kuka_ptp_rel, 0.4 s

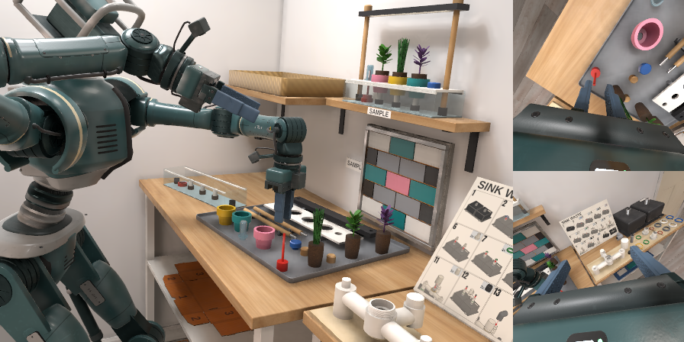R joints 1 112 25 128 -107 49 -123, 480 -304 424, 91 7 -40, 8 -100 0, 110. L joints 86 5 -82 62 -96 95 26, 539 -2 139, -2 0 -100, 50 87 -1, 25. Torso joints 357. Base. Camera 560 -1116 517, -8 97 -24, 99 9 5

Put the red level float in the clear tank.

R: PTP_REL {A1 0.01, A2 -0.07, A3 -0.04, A4 -0.02, A5 -0.01, A6 -0.01, A7 -0.06}
L: PTP_REL {A1 -0.25, A2 -2.68, A3 -0.35, A4 -3.94, A5 -0.48, A6 -0.78, A7 -0.63}
